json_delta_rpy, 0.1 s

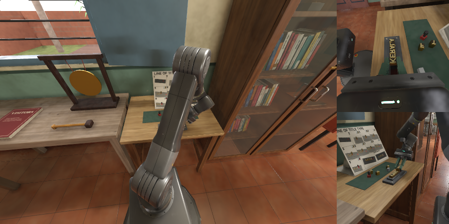R 408 -213 55, 11 76 -64, 99 -14 0, 20. Camera -88 -22 619, 72 -18 -67, -25 -97 0

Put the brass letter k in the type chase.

{"arm": {"position": {"x": 0.2, "y": 0.7, "z": -1.4}, "rotation": {"roll": 0.2, "pitch": 0.5, "yaw": 0.5}, "grip": 0.13}}
